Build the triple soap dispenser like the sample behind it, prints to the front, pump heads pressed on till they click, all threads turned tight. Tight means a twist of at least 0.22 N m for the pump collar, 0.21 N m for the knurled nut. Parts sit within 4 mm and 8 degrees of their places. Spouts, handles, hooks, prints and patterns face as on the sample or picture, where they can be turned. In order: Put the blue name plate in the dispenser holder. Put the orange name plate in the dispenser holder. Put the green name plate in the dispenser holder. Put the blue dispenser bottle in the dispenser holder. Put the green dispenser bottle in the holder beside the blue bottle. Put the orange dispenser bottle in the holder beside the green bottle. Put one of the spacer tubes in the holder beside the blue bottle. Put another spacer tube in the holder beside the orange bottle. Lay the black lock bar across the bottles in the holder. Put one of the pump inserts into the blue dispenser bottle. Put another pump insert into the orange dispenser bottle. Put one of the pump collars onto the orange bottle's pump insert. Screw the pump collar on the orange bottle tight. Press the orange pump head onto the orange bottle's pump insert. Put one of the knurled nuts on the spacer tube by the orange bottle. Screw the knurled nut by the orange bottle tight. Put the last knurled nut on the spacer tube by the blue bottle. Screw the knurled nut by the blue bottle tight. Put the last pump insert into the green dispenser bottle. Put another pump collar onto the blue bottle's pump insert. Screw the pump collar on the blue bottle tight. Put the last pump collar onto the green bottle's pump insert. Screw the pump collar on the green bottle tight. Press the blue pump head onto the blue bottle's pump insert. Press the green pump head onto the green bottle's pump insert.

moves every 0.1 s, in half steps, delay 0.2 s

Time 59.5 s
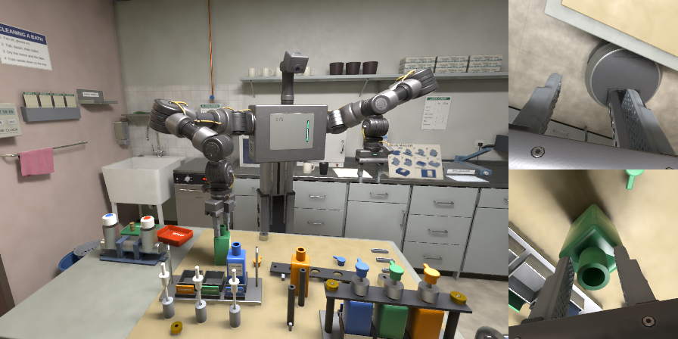C515 R476607445500600500551500586034e429509470 L620576491500600500400500498060e671480513

hold
R500500500500500500492
hold
R500500500500500500492
hold
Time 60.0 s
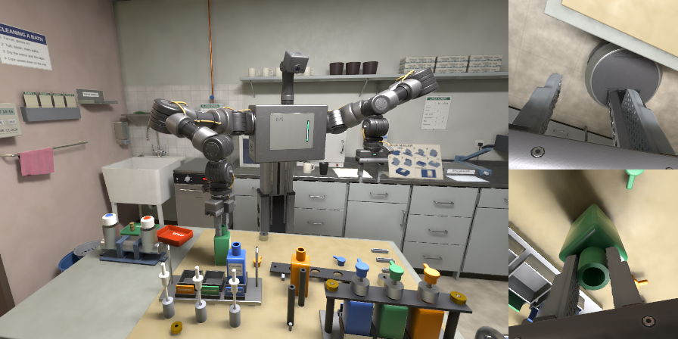C515 R476607445500600500551500586026e429509470 L620576491500600500400500498060e671480513

hold
R500472500
R495444496500506500500
R475438485500526500500
R455446470500548500500e477470524
R443456451500574500500
R444468434500594500500
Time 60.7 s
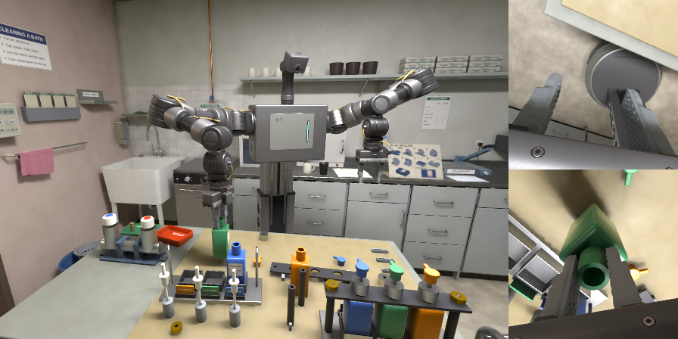C515 R473596442500600500562500579026e425503474 L620576491500600500400500498060e671480513

R464478426500602500500
R488486424502604501500
R520494422502604501500e561496458
R541504425499598502500e578494451
R549510437499582502500e574506456
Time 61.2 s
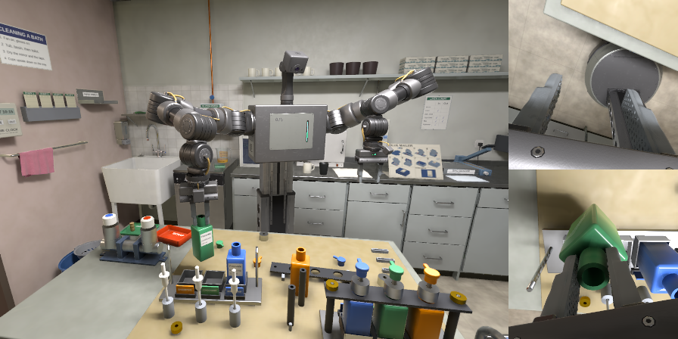C515 R463590424501600501600499500026e431503469 L620576491500600500400500498060e671480513

R545516454499560502500e560516466
R527512476497532501500
R508504494498510499500
hold
hold
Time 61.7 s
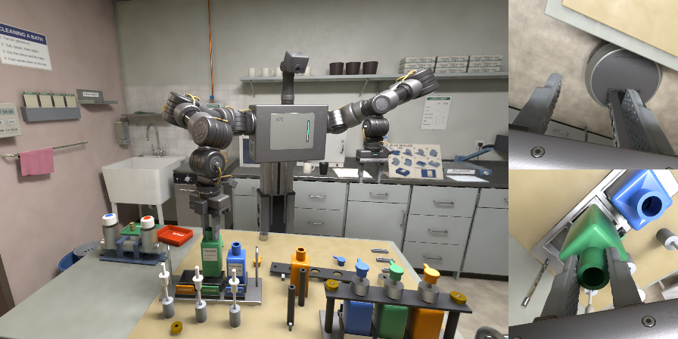C515 R474592411500600500585500447026e444504462 L620576491500600500400500498060e671480513

hold
hold
R501500498
R501498498
hold
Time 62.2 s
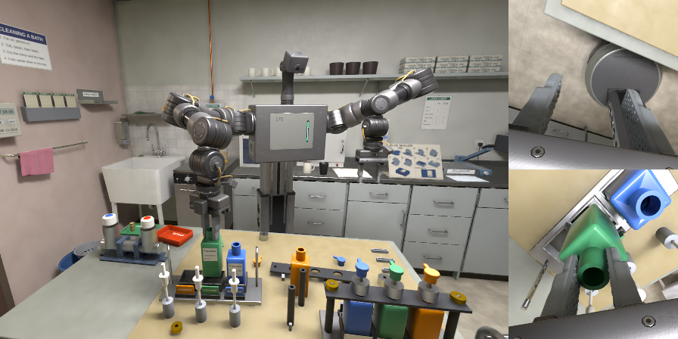C515 R474592411500600500584500446026e444505462 L620576491500600500400500498060e671480513

hold
hold
R503504499505500504500
R503508497507502509500
R504512495507502509500
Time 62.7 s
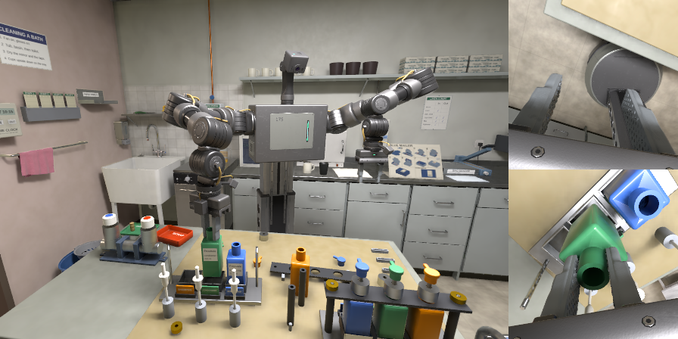C515 R474592411500600502584501446026e446505461 L620576491500600500400500498060e671480513

R503514497504500506500
R500514500503500503500
R500512500
R503508497
R507504492498500499500
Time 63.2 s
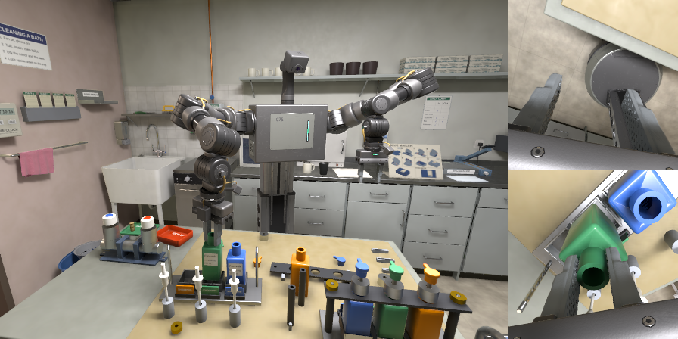C515 R474596410495600506584508446026e452507458 L620576491500600500400500498060e671480513

R506502494497500497500
R502502501494500494500
R496502505492500493500
R494502506492500493500
R494502506494500494500
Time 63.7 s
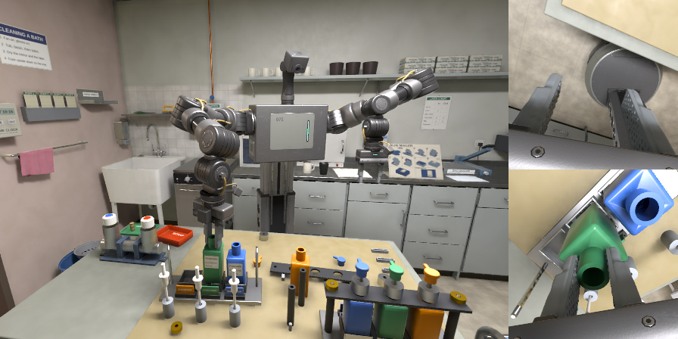C515 R475597410497600503584504445026e449508459 L620576491500600500400500498060e671480513

R496506505
R499516504
R499526502
R497526501
R497522501
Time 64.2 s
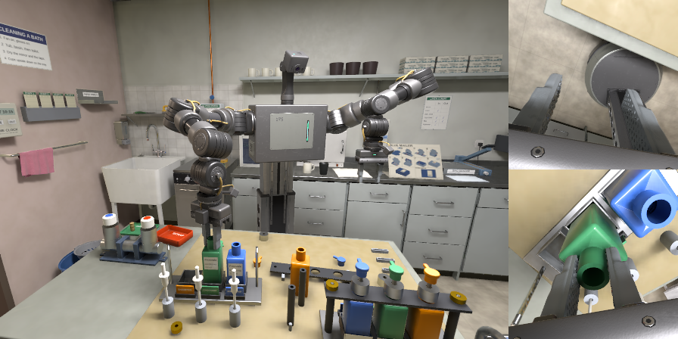C515 R474600411500600500584500446026e445509461 L620576491500600500400500498060e671480513

R497512501
hold
hold
hold
hold
hold
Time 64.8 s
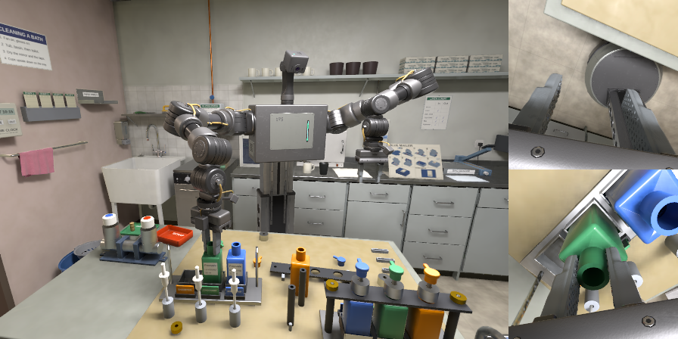C515 R474604411500600500584500445026e445512460 L620576491500600500400500498060e671480513

hold
hold
R499502502500500500512
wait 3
R500484500
R500458500
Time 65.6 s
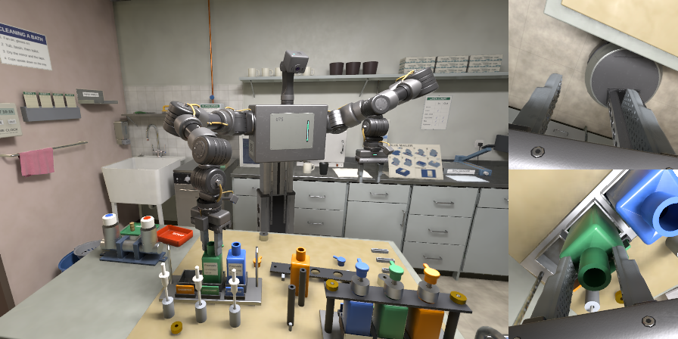C515 R473604412500600500584500446038e444512461 L620576491500600500400500498060e671480513

R509444499500494500500
R525448500502486501500
R554460497502470501500
R585476493500448500500
R611490492500432500510e584480476
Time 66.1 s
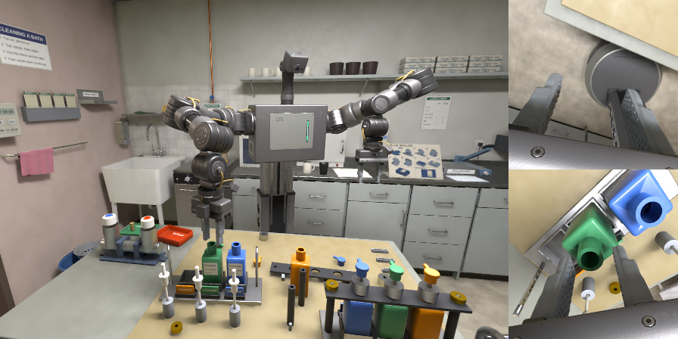C515 R477593411500600500588500452038e448505460 L620576491500600500400500498060e671480513

R623500492500424500500e601484476
R630506492500420500500
R630510492500420500500
R627512493499422497500
R623516494499424497500
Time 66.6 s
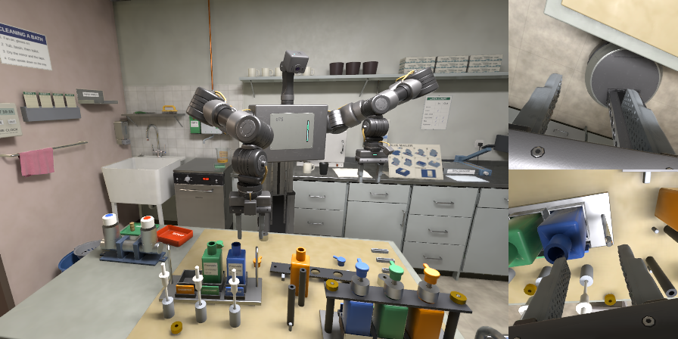C515 R509592409499600501598501518048e476502454 L620576491500600500400500498060e671480513

R606518494500434500500
R582516495500448500500
R552510497498468499500e553522506
R522504499
R501500498499498497500
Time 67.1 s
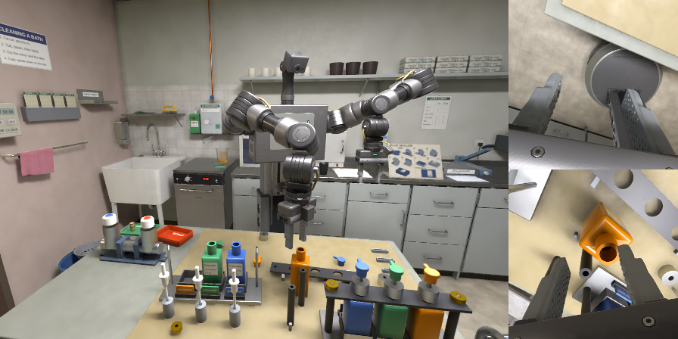C515 R537596407500600501571500571048e502507455 L620576491500600500400500498060e671480513

hold
R497500501500500500500
R501514504
R497538508500498500500
R495552509
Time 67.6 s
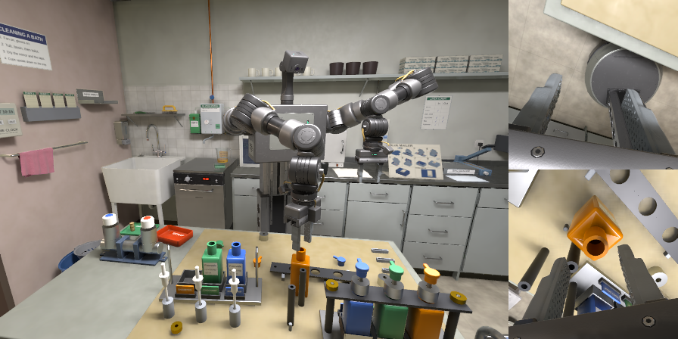C515 R538596407500600500568500573048e502508455 L620576491500600500400500498060e671480513

R494546504500498500500
R497532501
R500514500
hold
hold
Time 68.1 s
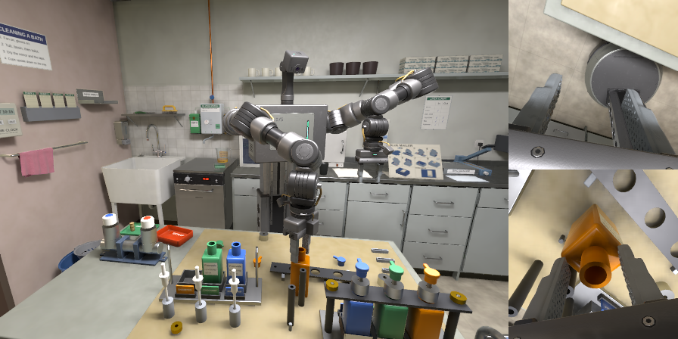C515 R537607408500600500567500574048e501514454 L620576491500600500400500498060e671480513

R500498500500500500492
hold
R500500500500500500492
hold
R499500502500500500492
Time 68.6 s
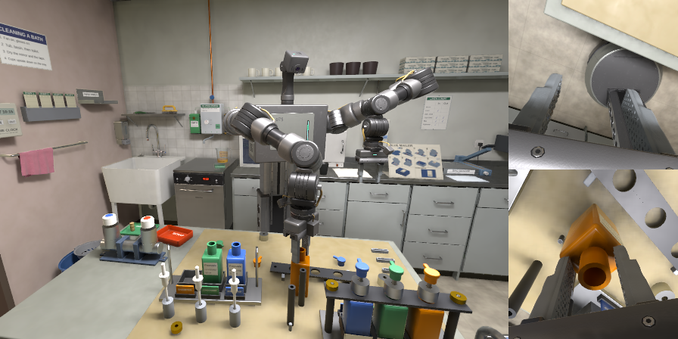C515 R537607408500600500567500574035e501514454 L620576491500600500400500498060e671480513

hold
R500500500500500500492
hold
R500500500500500500492
hold
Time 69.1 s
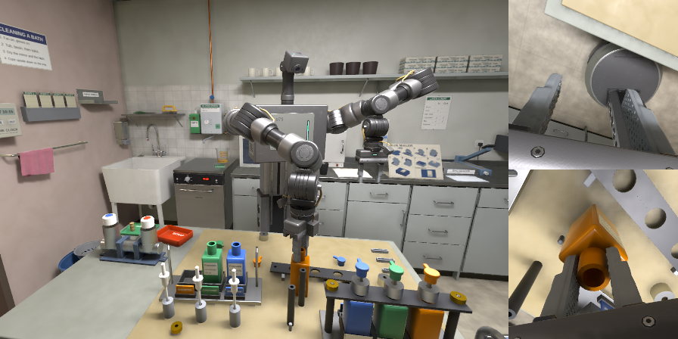C515 R537607409500600500567500574026e501514454 L620576491500600500400500498060e671480513

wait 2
R499474502500502500500
R495450507500506500500
R478444528500522500500
R458450553500544500500
R436448575500568500500
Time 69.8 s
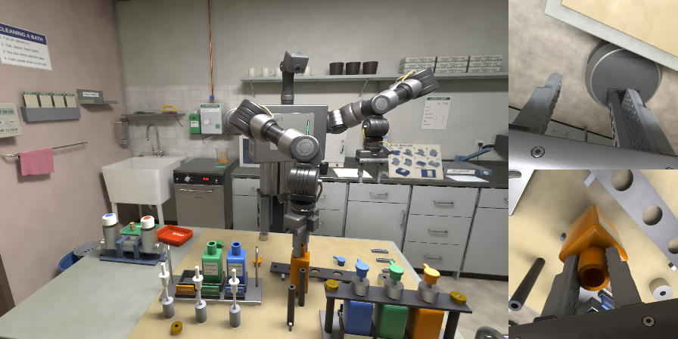C515 R537601410500600500570500571026e495508454 L620576491500600500400500498060e671480513

R417442588503588499500e370452510
R405440584503600499500e373442524
R402438574502606501500e385440534
R402440557502606501500e397444541
R402442538502606501500e406450546
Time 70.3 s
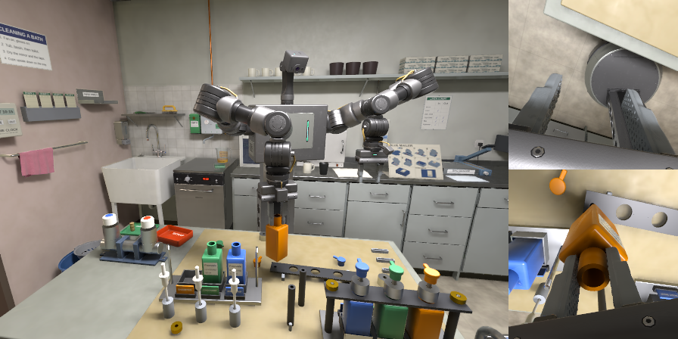C515 R516586430500600499600500504026e462494458 L620576491500600500400500498060e671480513

R402446519502606501500e414462546
R401450504503602499500e426464549
R400452484503602499500e436474545
R400454470502602501500e451478538
R399462450501604503500e469482527
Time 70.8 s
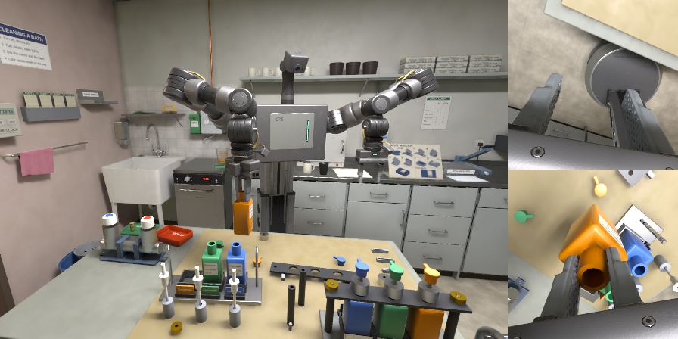C515 R490571436501600500558499419026e439484471 L620576491500600500400500498060e671480513

R401470432499604502500e485494512
R409488422500596500500e499510496
R417508421500582500500
R439534437499558502500
R461556455499538502500
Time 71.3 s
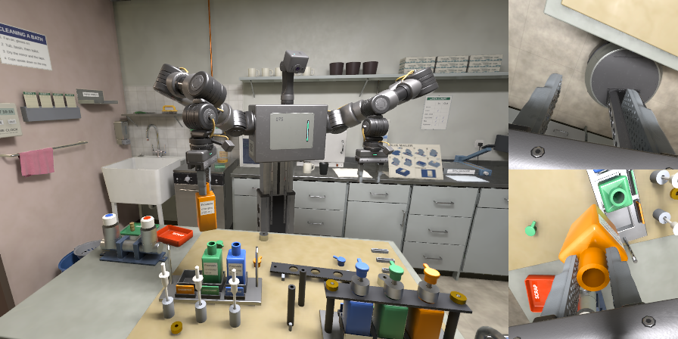C515 R463563420501600500469501405026e436484473 L620576491500600500400500498060e671480513

R481588476499520502500
R496610494
R500602500
R500578500
R500542500
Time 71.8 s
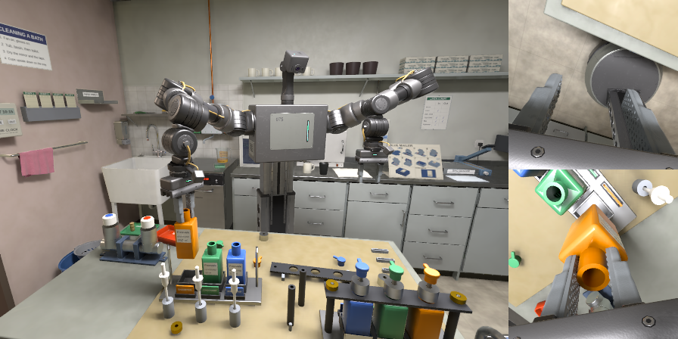C515 R456584412500600501446500416026e436499467 L620576491500600500400500498060e671480513

hold
hold
hold
hold
R500500500
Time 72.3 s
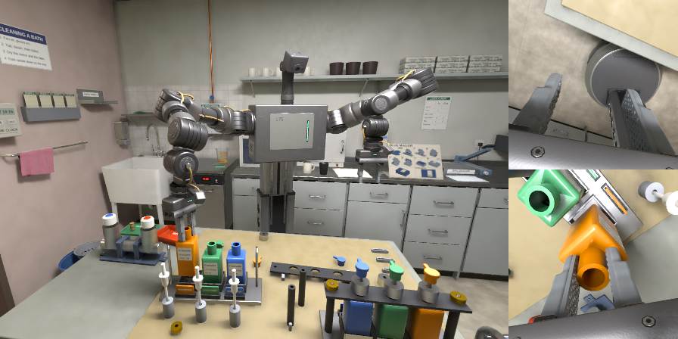C515 R456592412500600500446500416026e436502467 L620576491500600500400500498060e671480513

R500502500501500498500
R499506497504500495500
R497510497507502492500
R499514497506502494500
R498514499504500495500
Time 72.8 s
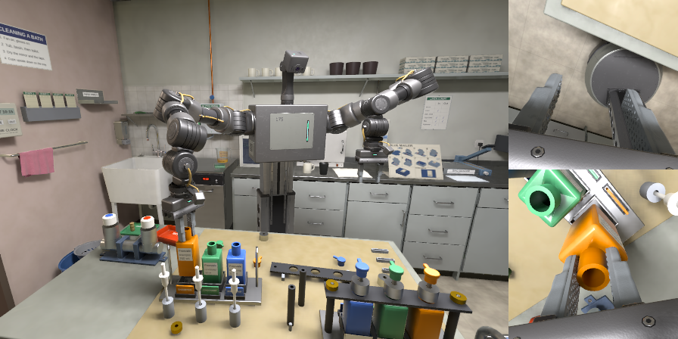C515 R456593412502600501446502416026e436503466 L620576491500600500400500498060e671480513

R500514500
R498510499
R493504495
R492502493497500501500
R497502497496500505500
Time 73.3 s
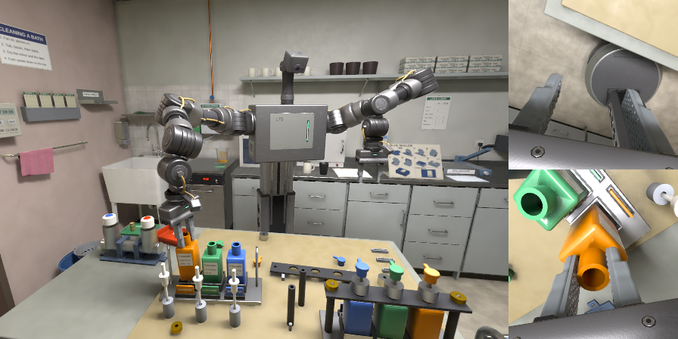C515 R455597411506600505446507416026e438506465 L620576491500600500400500498060e671480513

R503502503493500508500
R504504506492500510500
R504504506494500506500
R505504504
R503510503
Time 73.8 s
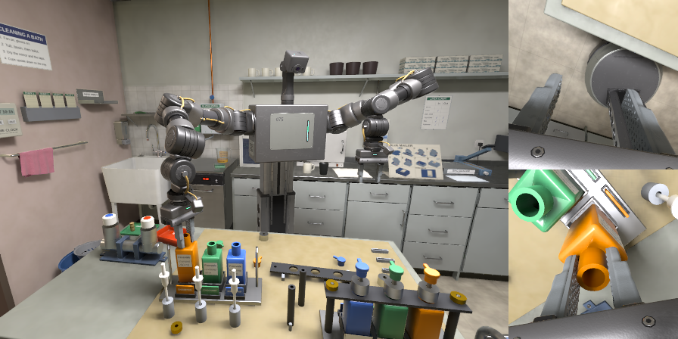C515 R456597412501600501446501416026e436505466 L620576491500600500400500498060e671480513

R503522503e499518497
R501528503e497530497
R502524501e499522497
R500516500
hold
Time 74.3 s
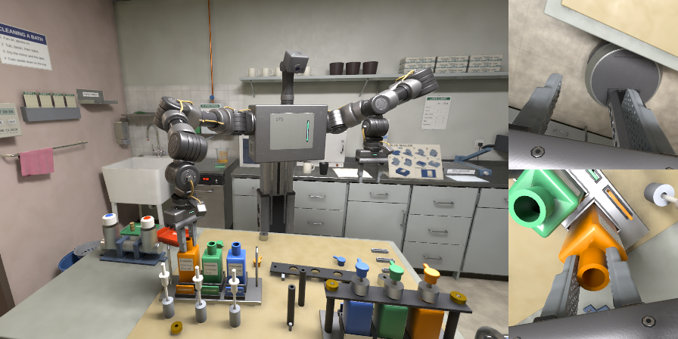C515 R456602412500600500446500416026e435510465 L620576491500600500400500498060e671480513

R500502500
hold
hold
R500502500500500500512
hold
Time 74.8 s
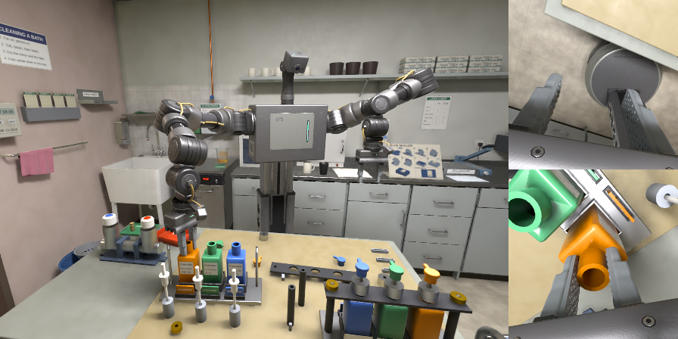C515 R456604412500600500446500416026e436510465 L620576491500600500400500498060e671480513

hold
hold
R500482500
R500454500
R511442499500494500500
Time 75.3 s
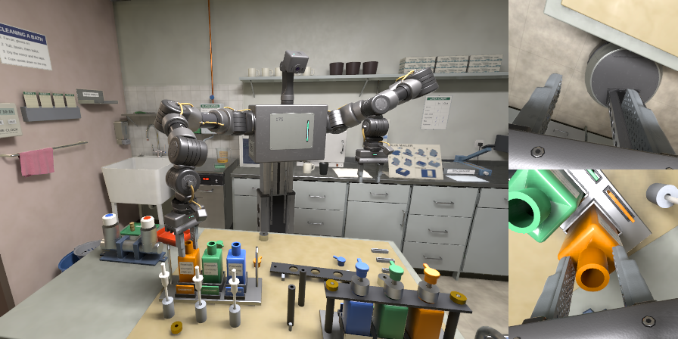C515 R456604412500600500446500416038e436511465 L620576491500600500400500498060e671480513

R530448498497482501500
R561460489495462502500
R596470480492440506500
R620480476491424507500
R631490476492418510500e596474468
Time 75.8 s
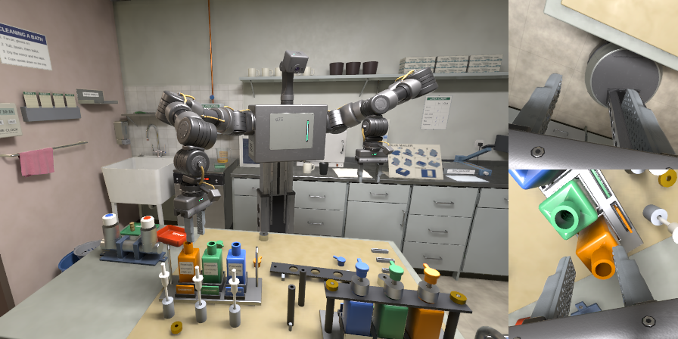C515 R469590410499600496471495404038e441502464 L620576491500600500400500498060e671480513

R634498474492416512500e608478470
R634502474491416514500e609496472
R633510476491416514500e612510475
R631522476493418514500e620516482
R629532475494418517500e627534487
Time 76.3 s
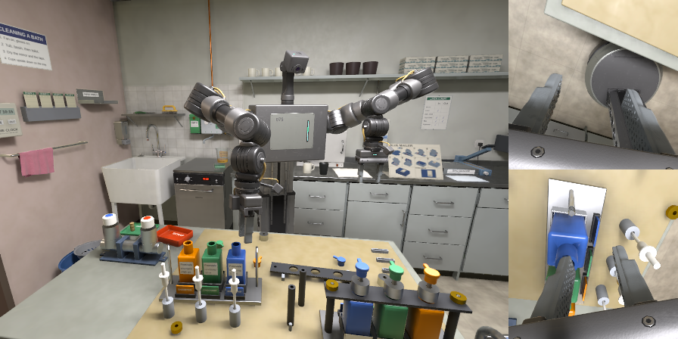C515 R505590403494599485549490413038e470499456 L620576491500600500400500498060e671480513

R622542477493424519500e625548494
R606548480494434517500e609554502
R577544484495450513500e585550506
R543530492497470508500
R514514496
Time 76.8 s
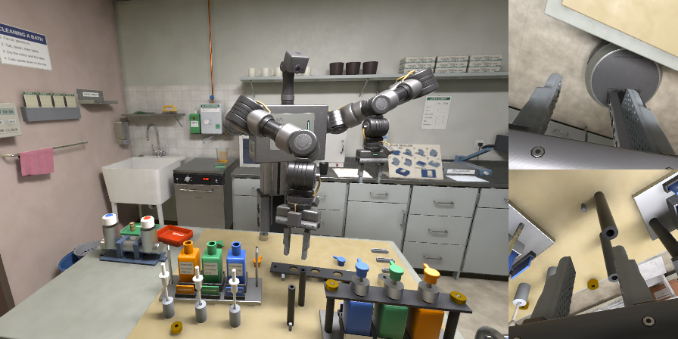C515 R536601397491597477592499462038e502511455 L620576491500600500400500498060e671480513

R501502498
hold
hold
R498518495
R495536490e503538497
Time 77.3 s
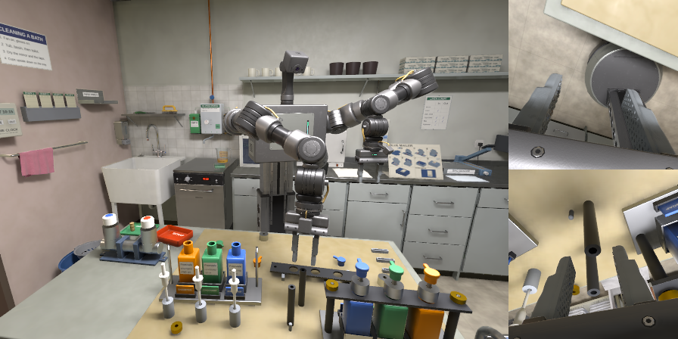C515 R537603397492597476594500466038e504513455 L620576491500600500400500498060e671480513

R494546492e505546498
R495546496
R498536499
R500526500
R502512501
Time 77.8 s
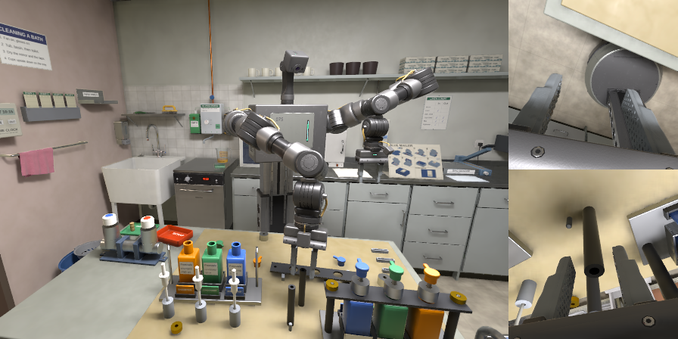C515 R537614395492597476594500466038e506522455 L620576491500600500400500498060e671480513

hold
hold
R498500499499500502462
hold
hold
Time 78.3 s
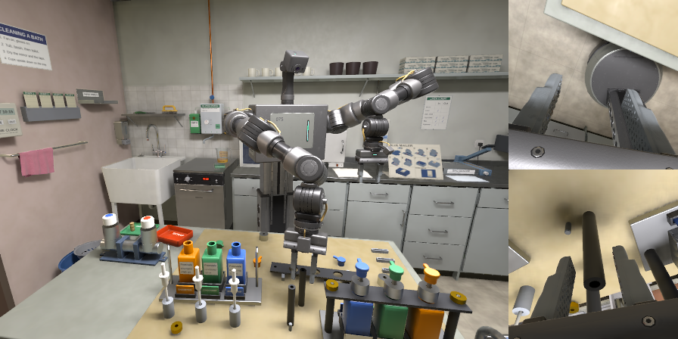C515 R537615395491597476594500466038e507524455 L620576491500600500400500498060e671480513

hold
hold
hold
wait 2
R500470500
R497440503
